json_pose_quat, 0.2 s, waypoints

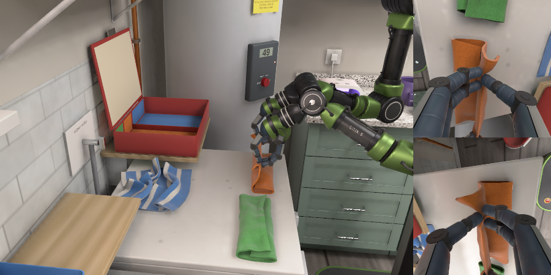R 508 -82 91, 28 0 -96, -96 0 -28, 0, tips 0 -7 142, 12 8 145, -12 9 144. L 508 79 91, 28 0 -96, 96 0 28, 0, tips 0 7 143, 12 -8 145, -12 -7 145. Base. Camera 557 1081 628, 11 -90 -42, -99 -13 1
{"right": {"position": [0.508, -0.082, 0.091], "rotation": [0.100, -0.699, 0.701, -0.103], "gripper": 0.000, "thumb": [0.000, -0.007, 0.142], "index": [0.012, 0.008, 0.145], "middle": [-0.012, 0.009, 0.144]}, "left": {"position": [0.508, 0.079, 0.091], "rotation": [0.101, 0.699, 0.701, 0.100], "gripper": 0.000, "thumb": [0.000, 0.007, 0.143], "index": [0.012, -0.008, 0.145], "middle": [-0.012, -0.007, 0.145]}, "base": [0.000, 0.000, 0.000]}

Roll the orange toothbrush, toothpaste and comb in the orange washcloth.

{"right": {"position": [0.505, -0.083, 0.089], "rotation": [0.105, -0.698, 0.700, -0.104], "thumb": [0.000, 0.002, 0.138], "index": [0.012, 0.000, 0.142], "middle": [-0.012, 0.002, 0.141]}, "left": {"position": [0.506, 0.079, 0.089], "rotation": [0.104, 0.698, 0.700, 0.104], "thumb": [0.000, -0.003, 0.139], "index": [0.012, 0.000, 0.142], "middle": [-0.012, 0.001, 0.142]}}
